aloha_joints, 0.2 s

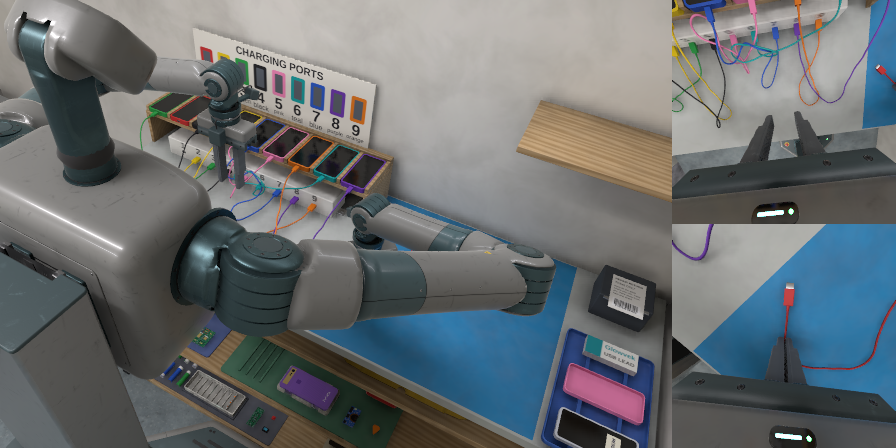R joints 71 48 -99 118 67 -76 33, 485 -231 865, 0 0 -100, 67 -75 0, 2. L joints 79 37 -78 122 85 -99 84, 497 142 1048, 0 0 -100, -1 -100 0, 39. Torso joints 808. Base. Camera -280 -501 1839, 66 31 -68, 47 -88 6
[1.372, 0.642, -1.361, 2.133, 1.484, -1.729, 1.459, 0.31, 1.245, 0.830, -1.733, 2.066, 1.170, -1.334, 0.574, 0.02, 0.808, 0.000, 0.000, 0.000]

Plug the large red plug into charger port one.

[1.372, 0.642, -1.361, 2.132, 1.484, -1.729, 1.459, 0.31, 1.245, 0.830, -1.733, 2.064, 1.173, -1.334, 0.572, 0.22, 0.808, 0.000, 0.000, 0.000]
